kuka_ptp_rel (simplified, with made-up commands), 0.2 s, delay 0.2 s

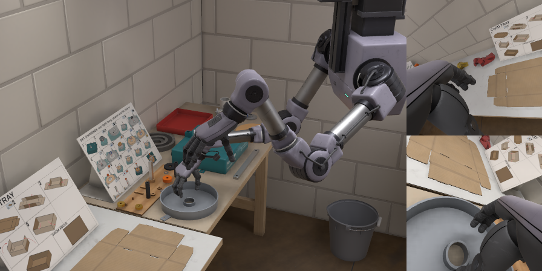R joints 24 -3 63 17 -56 -34, 600 -189 66, 0 0 -100, 87 49 0, 67, tips 15 6 124, 24 87 125, 5 88 125, -11 40 67, -27 38 60. L joints 54 27 96 28 -112 3, 593 425 527, 0 0 -100, -100 0 0, 96, tips 15 12 123, 26 -105 124, 5 -106 125, -16 -106 122, -40 -102 103. Torso joints 663. Base. Camera 759 1688 1202, -11 -90 -43, -99 12 -1

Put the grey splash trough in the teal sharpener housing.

R: PTP_REL {A1 0.82, A2 0.12, A3 -4.13, A4 0.85, A5 3.16, A6 -1.24}
R: GRIP(66.1)
